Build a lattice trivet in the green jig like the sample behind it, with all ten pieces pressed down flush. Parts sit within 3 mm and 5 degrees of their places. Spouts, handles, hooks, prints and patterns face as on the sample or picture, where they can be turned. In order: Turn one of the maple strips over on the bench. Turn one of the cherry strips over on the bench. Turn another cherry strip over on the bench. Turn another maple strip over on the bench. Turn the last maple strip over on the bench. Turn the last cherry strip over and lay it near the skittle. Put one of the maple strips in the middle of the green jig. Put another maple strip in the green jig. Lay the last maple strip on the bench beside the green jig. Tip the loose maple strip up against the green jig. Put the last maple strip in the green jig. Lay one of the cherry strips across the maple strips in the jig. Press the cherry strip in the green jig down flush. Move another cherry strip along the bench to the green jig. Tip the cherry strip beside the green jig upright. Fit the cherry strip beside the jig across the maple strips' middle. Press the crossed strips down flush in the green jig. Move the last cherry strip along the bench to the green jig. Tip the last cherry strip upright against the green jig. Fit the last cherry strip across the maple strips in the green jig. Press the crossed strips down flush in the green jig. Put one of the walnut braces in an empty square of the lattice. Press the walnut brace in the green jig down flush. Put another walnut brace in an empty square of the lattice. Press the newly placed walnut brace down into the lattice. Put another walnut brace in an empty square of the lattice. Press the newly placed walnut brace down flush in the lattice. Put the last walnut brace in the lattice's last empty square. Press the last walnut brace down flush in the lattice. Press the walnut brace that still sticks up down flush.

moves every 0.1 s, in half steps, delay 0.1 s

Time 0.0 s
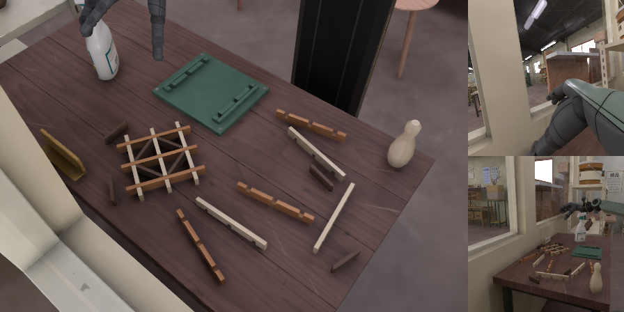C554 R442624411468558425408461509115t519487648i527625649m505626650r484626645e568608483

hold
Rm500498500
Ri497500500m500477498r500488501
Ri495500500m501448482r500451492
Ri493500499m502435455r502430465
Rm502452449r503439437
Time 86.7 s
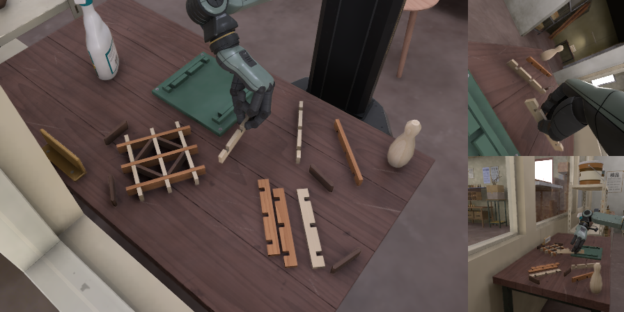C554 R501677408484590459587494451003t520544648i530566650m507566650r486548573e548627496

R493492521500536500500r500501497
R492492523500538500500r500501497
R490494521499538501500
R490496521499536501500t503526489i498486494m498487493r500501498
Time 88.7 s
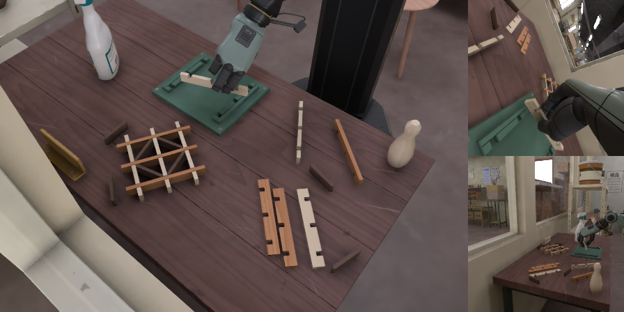C554 R487674434456589512463494407003t520544648i530566650m508565649r486552567e577633520

R486508526501536501500
R485512527500534500500
R489520520500522500500i498484493
R494524509
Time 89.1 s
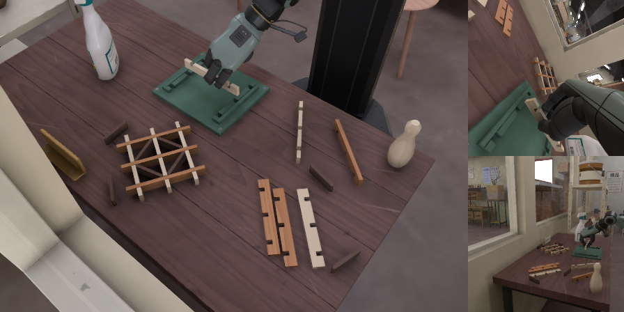C554 R484676440461589523439494421003t520544648i529566650m507565649r486552567e576633520

R499516501t502526489i498486494m500487493
Rt501520493i498489496m500490495
R501500501
hold
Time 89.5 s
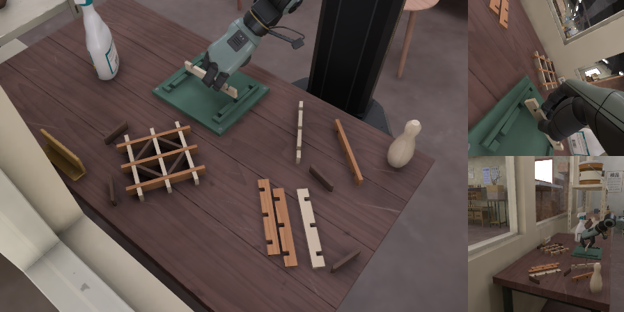C554 R483679441462589525436494423003t520544648i530566650m509566650r486552567e576633520

Rt501521492i498490496
hold
hold
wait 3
R500512500503496503500
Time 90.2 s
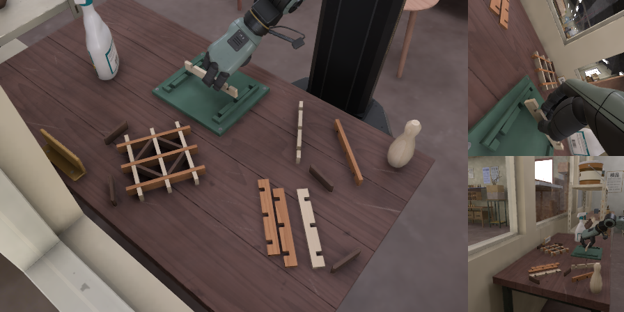C554 R483679442462589525437494423003t520543648i530565650m508566650r486552567e576633520

R500524500506494506500
R501520499503496506500
R501510499
R500508500
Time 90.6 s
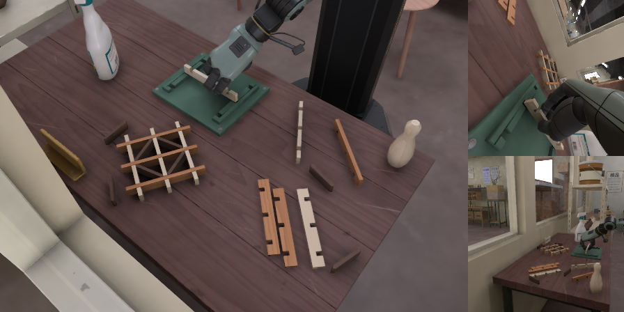C554 R483683442458587526439494421003t520543648i530565650m508566650r486552567e577633520

R500510500
R500510500
R500508500
R500508500
